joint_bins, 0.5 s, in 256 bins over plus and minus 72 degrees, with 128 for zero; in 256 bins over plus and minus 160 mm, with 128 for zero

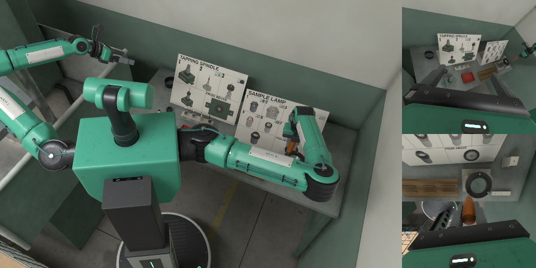R joints 77 125 -94 117 -90 74 11, 207 -664 1084, -1 0 -100, -34 -94 0, 25. L joints 126 44 -117 113 135 -28 173, 562 43 1345, 23 -78 -58, -85 -45 27, 110. Torso joints 792. Base. Camera -562 -188 2283, 59 -5 -81, -9 -100 -1

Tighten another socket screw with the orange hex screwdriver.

128 128 128 128 127 127 233 0 128 128 128 128 128 128 128 255 129 128 128 128
